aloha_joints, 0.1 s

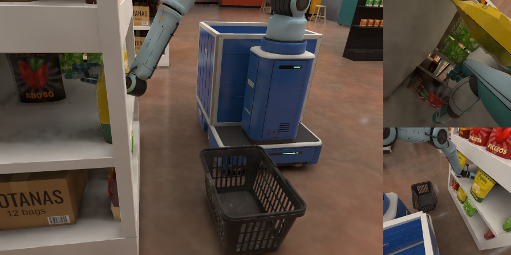R joints 70 61 32 56 -119 73 -117, 372 -902 575, 0 -100 0, -100 0 0, 103, tips 18 -5 148, 25 116 149, 5 116 149, -15 117 145, -33 117 126. Camera 1486 -627 892, -88 15 -46, 16 99 3
[1.223, 1.059, 0.556, 0.981, -2.079, 1.279, -2.041, 0.90, 0.018, -0.005, 0.148, 0.025, 0.116, 0.149, 0.005, 0.116, 0.149, -0.015, 0.117, 0.145, -0.033, 0.117, 0.126]

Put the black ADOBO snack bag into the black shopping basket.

[1.278, 1.134, 0.494, 0.896, -2.095, 1.225, -2.096, 0.90, 0.018, -0.004, 0.148, 0.025, 0.116, 0.149, 0.005, 0.116, 0.149, -0.015, 0.117, 0.145, -0.033, 0.117, 0.126]
